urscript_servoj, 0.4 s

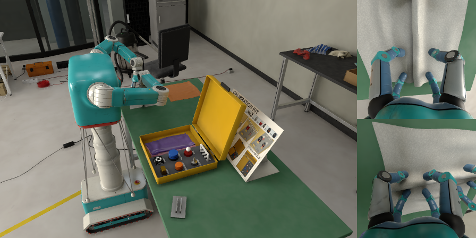R joints 80 5 -75 92 75 -76 56, 304 135 19, -7 24 -97, 71 69 12, 43, tips 0 -31 121, 26 0 120, 0 26 120, -27 0 121. L joints 54 83 -67 135 -93 65 -71, 303 272 21, -6 -23 -97, -69 -69 21, 68, tips 0 40 122, 38 0 123, 0 -41 122, -39 0 123. Torso joints 384. Base. Camera 38 -1480 952, 26 79 -56, 95 -31 -1
servoj([1.3910, 0.0959, -1.3113, 1.6125, 1.3159, -1.3348, 0.9749]) # right
rq_move(167) # right
set_thumb([0.000, -0.031, 0.121]) # right
set_index([0.026, 0.000, 0.120]) # right
set_middle([0.000, 0.026, 0.120]) # right
set_ring([-0.027, 0.000, 0.121]) # right
servoj([0.9352, 1.4429, -1.1625, 2.3571, -1.6283, 1.1397, -1.2453]) # left
rq_move(118) # left
set_thumb([0.000, 0.040, 0.122]) # left
set_index([0.038, 0.000, 0.123]) # left
set_middle([0.000, -0.041, 0.122]) # left
set_ring([-0.039, 0.000, 0.123]) # left
set_torso([0.384])
set_base([0.000, 0.000, 0.0000])

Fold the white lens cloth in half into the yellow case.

servoj([1.3839, 0.1029, -1.3151, 1.6222, 1.3116, -1.3319, 0.9772]) # right
rq_move(139) # right
set_thumb([0.000, -0.035, 0.123]) # right
set_index([0.036, 0.000, 0.123]) # right
set_middle([0.000, 0.036, 0.123]) # right
set_ring([-0.035, 0.000, 0.123]) # right
servoj([0.9247, 1.4514, -1.1654, 2.3537, -1.6234, 1.1306, -1.2581]) # left
rq_move(143) # left
set_thumb([0.000, 0.036, 0.123]) # left
set_index([0.036, 0.000, 0.123]) # left
set_middle([0.000, -0.036, 0.123]) # left
set_ring([-0.036, 0.000, 0.123]) # left
set_base([0.000, 0.000, 0.0003])
